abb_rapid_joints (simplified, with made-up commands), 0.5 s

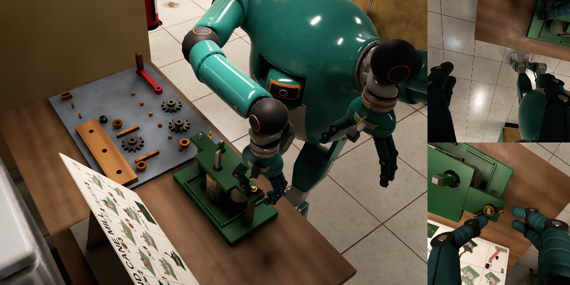R joints 123 5 -71 56 95 -94 -32, 449 195 169, -1 1 -100, -34 94 1, 34, tips 0 -25 145, 12 27 146, -12 27 146. L joints -2 114 55 118 -55 104 -42, 324 333 306, 0 0 -100, 0 -100 0, 126, tips 0 75 145, 12 -74 147, -12 -74 147. Torso joints 426. Base. Camera 926 521 928, -49 -48 -73, -72 70 2
T_ROB_R: MoveAbsJ [122.6,4.8,-70.8,56.1,95.5,-94.4,-32.1], v10, fine, tool0;
T_ROB_R: g_MoveTo 34.4;
T_ROB_R: Set_thumb [0.0,-24.6,144.5];
T_ROB_R: Set_index [11.5,26.7,146.3];
T_ROB_R: Set_middle [-11.5,27.1,146.2];
T_ROB_L: MoveAbsJ [-1.6,113.8,55.1,118.3,-54.9,103.9,-41.8], v10, fine, tool0;
T_ROB_L: g_MoveTo 126.1;
T_ROB_L: Set_thumb [0.0,75.1,145.5];
T_ROB_L: Set_index [11.5,-74.1,146.5];
T_ROB_L: Set_middle [-11.5,-74.1,146.5];
Set_torso [425.5];
Set_base [0.0,0.0,0.0];

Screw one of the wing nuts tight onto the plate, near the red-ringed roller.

T_ROB_R: MoveAbsJ [121.8,6.8,-70.6,65.1,96.0,-94.1,-25.2], v80, fine, tool0;
T_ROB_R: g_MoveTo 39.0;
T_ROB_R: Set_thumb [0.0,-29.5,145.8];
T_ROB_R: Set_index [11.5,26.4,146.3];
T_ROB_R: Set_middle [-11.5,26.4,146.1];
T_ROB_L: MoveAbsJ [-1.7,114.0,54.9,118.3,-55.0,103.7,-41.8], v10, fine, tool0;
Set_base [0.0,-0.1,0.0];
